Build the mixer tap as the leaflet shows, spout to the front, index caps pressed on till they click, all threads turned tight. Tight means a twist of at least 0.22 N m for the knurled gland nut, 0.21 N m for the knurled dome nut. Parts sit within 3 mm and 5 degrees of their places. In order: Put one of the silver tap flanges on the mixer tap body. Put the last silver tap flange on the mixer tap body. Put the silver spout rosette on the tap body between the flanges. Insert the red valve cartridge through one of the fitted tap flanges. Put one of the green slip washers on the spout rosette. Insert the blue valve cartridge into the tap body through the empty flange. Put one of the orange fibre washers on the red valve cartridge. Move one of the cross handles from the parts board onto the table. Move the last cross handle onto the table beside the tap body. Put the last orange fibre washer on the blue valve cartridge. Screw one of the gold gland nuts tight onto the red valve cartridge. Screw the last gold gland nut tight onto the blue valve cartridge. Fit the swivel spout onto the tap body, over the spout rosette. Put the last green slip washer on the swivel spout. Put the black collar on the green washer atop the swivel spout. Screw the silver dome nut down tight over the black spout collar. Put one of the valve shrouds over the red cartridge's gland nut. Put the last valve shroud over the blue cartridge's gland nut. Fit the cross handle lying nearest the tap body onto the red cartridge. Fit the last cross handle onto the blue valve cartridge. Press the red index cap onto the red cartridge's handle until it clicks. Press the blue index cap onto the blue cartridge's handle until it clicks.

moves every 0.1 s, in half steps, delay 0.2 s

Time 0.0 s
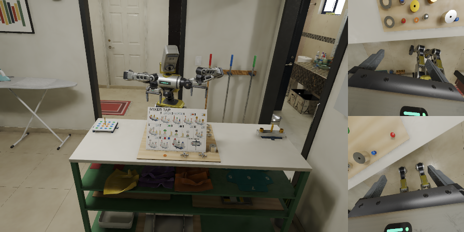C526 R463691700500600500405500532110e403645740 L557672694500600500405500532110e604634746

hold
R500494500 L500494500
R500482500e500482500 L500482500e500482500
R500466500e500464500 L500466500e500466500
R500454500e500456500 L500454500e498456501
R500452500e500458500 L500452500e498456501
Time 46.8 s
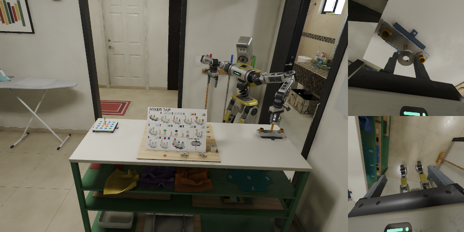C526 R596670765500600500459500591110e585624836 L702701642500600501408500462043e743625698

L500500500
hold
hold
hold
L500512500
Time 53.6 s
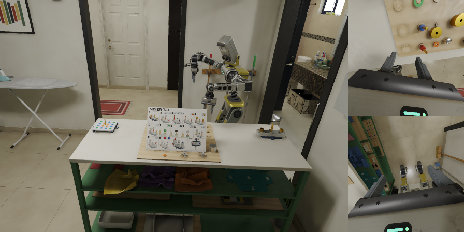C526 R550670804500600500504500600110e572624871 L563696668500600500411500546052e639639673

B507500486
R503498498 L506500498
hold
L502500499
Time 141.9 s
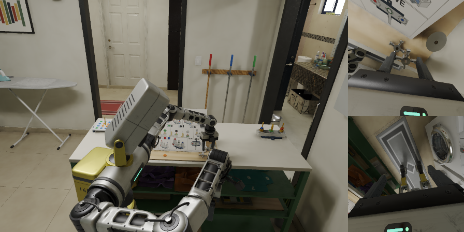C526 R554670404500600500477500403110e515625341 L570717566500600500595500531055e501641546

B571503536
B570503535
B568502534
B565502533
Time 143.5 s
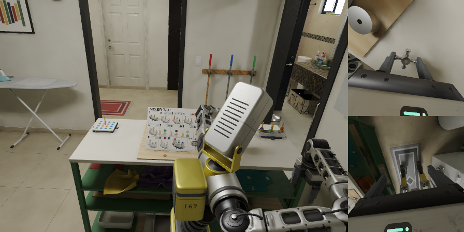C526 R638670426500600500506500400110e623625356 L607717586500600500582500557055e549641548

hold
hold
hold
hold
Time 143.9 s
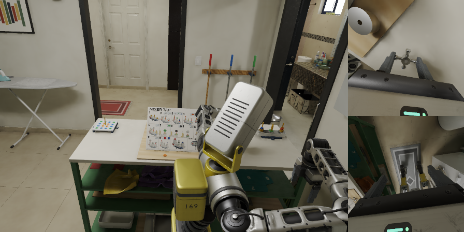C526 R638670426500600500506500400110e623625356 L607717586500600500582500557055e549641548

hold
L500518500
L500536500
L500554500
L503558500
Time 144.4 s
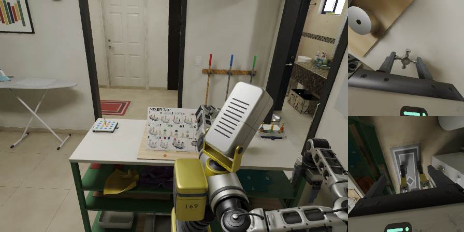C526 R638670426500600500506500400110e623625356 L607721586500600500582500557055e550642548

L500548500
L500532500
L501516502
hold
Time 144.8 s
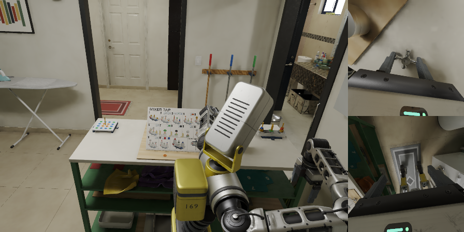C526 R638670426500600500506500400110e623625356 L607731586500600500582500557055e557642548

hold
hold
L497500500500500500511
hold
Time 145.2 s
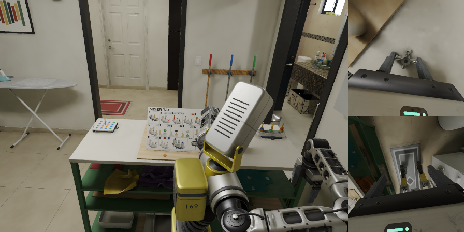C526 R638670426500600500506500400110e623625356 L607732586500600501582500557055e557642547

hold
hold
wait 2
L500480500
L497462500
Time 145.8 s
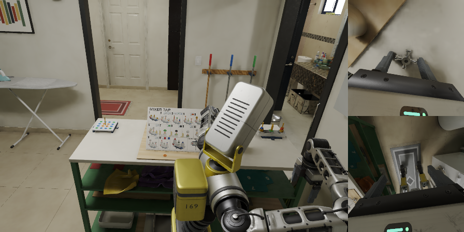C526 R638670426500600500506500400110e623625356 L607732586500600500582500557066e557642548

L488462497500504500500
L485476489498508501500e441562504
L486482488498508501500e443602497
L481480491500508500500
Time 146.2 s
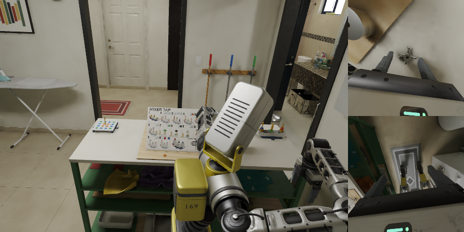C526 R638670426500600500506500400110e623625356 L605725585500600500585500553066e547648548

L476478495501506502500
L477476492501508502500
L460478480500518500500
L434478471500528500500
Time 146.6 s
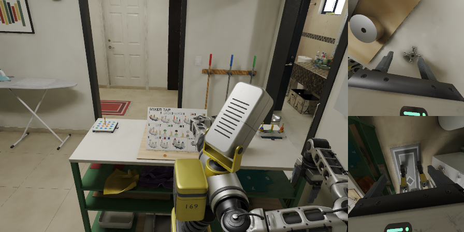C526 R638670426500600500506500400110e623625356 L600720583500600500588500548066e539663547

L415474465500532500500
L406470460500536500500e420540462
L401468456498540501500
L398468456500544503500
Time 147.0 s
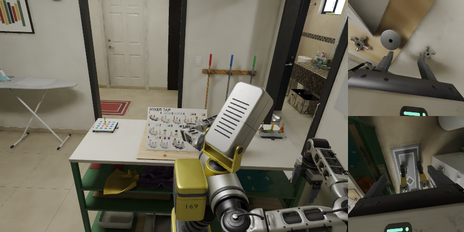C526 R638670426500600500506500400110e623625356 L581714575501600501597499524066e523675540

L401472456500542503500
L409480457498540501500
L428492466498534501500
L457510479498520501500
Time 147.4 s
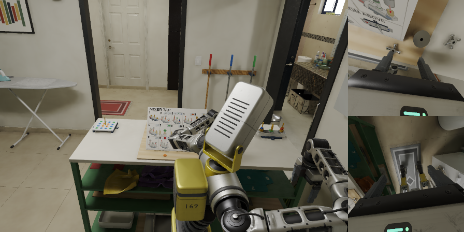C526 R638670426500600500506500400110e623625356 L560708566500600501600500495066e507680529

L483522490
hold
hold
hold
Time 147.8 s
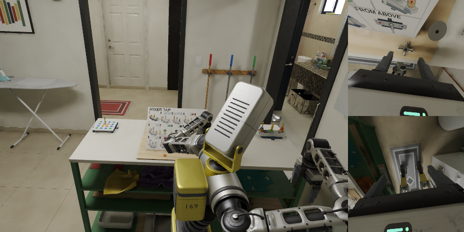C526 R638670426500600500506500400110e623625356 L557711564500600500599500489066e502682524

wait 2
L499522498500498500500
L499546498e491506487
L499566498500498500500
L499574498500498500500
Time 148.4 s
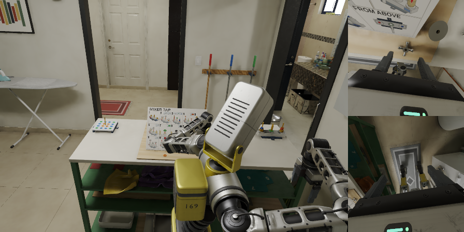C526 R638670426500600500506500400110e623625356 L557714564500600500599500490066e502682523

L500564497
L500546500
L501524502
hold
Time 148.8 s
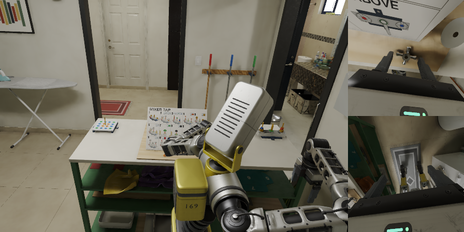C526 R638670426500600500506500400110e623625356 L556729564500600500600500491066e501686519

hold
hold
L500498500500500500482
hold
L500500500
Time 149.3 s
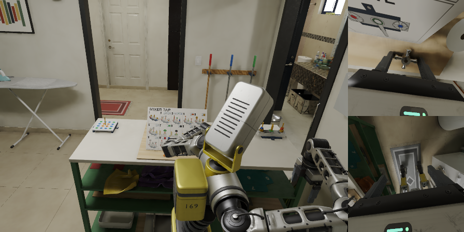C526 R638670426500600500506500400110e623625356 L557730564500600500600500491066e501686519

hold
hold
L500500500500500500492
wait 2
L500478500
L504456502
L531444515
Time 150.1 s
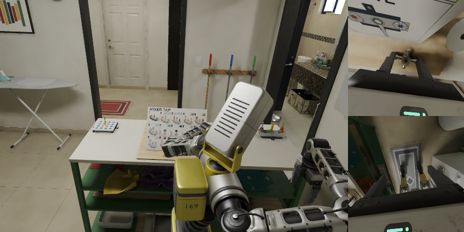C526 R638670426500600500506500400110e623625356 L556728564500600500600500491055e501686520

L561444529500502500500
L588456542500504500500e568466572
L603472549500504500500e582458574
L608480552500504500500e590452568
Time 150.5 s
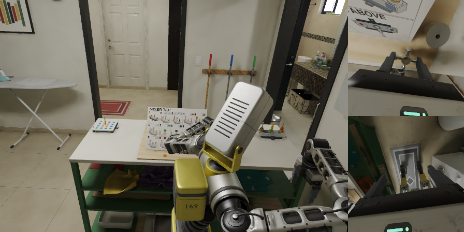C526 R638670426500600500506500400110e623625356 L568717570500600500599500489055e511681531

L611480553502506499500e593444559
L611480553500506497500e595426552
L607484551500504497500e598404545
L591494543502504499500
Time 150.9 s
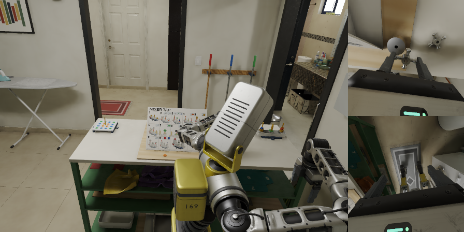C526 R638670426500600500506500400110e623625356 L589714580499600500599501486055e531667544

L573502536502504499500
L554512530
L531526519502502499500
L512534506
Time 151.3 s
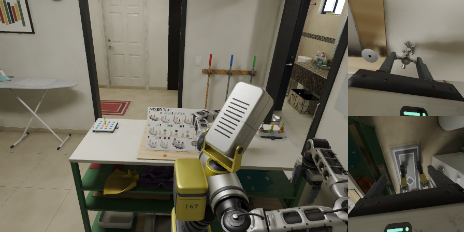C526 R638670426500600500506500400110e623625356 L609713589499600500599501483055e551644548

hold
hold
hold
hold
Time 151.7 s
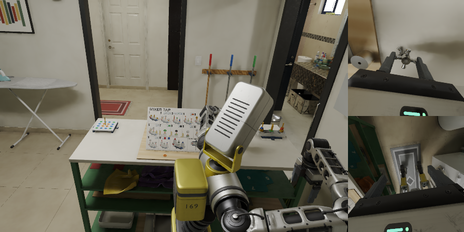C526 R638670426500600500506500400110e623625356 L610717590500600500598500483055e555642548

B501500501
B507500503
B517500507
L503502500 B527500512
B535501516
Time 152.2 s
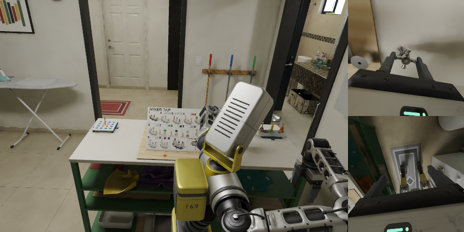C526 R640670427500600500507500400110e627625357 L611717591500600500599500484055e557642548

B543501520
B550501523
L500500500 B556501526
B561501528
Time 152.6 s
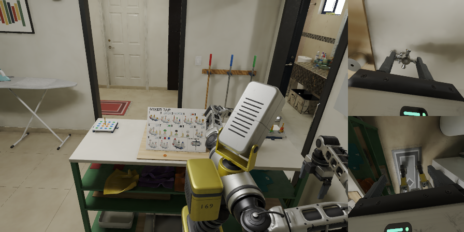C526 R655670433500600500512500401110e649625364 L618717596500600500599500488055e568642551

L498500501 B565502529
B567502531
B568502532
R498500501 B569502532
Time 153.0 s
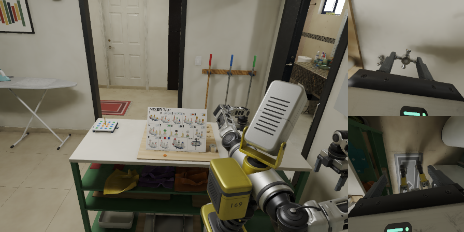C526 R684670448500600500521500402110e681625377 L631717606500600500600500498055e583642556

B568502530
B565502529
R500500500 B560502528
B555501526
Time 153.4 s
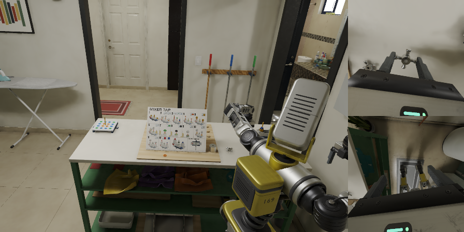C526 R710670465500600500530500405110e714625394 L642717617500600500600500508055e600642563

B550501523
B543501520
L500500500 B535501516
L500500500 B527500512
